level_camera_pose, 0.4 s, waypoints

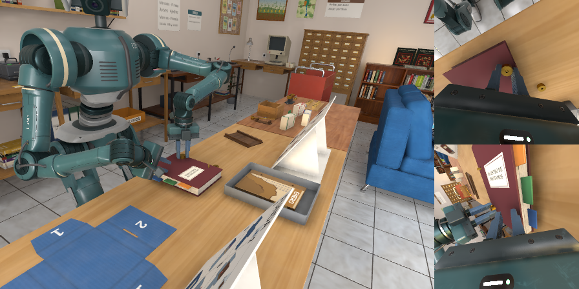R -143 435 791, 43 56 71, -28 83 -48, 19. L -98 444 906, 0 100 0, 93 0 36, 23. Base. Camera 493, 3 40 92, 100 -8 0
R464609448543556571472583452019 L475611476500600500593500536023 B500500500

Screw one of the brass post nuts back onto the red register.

R464610448542556571472583451020 L476611477500600500598500478000
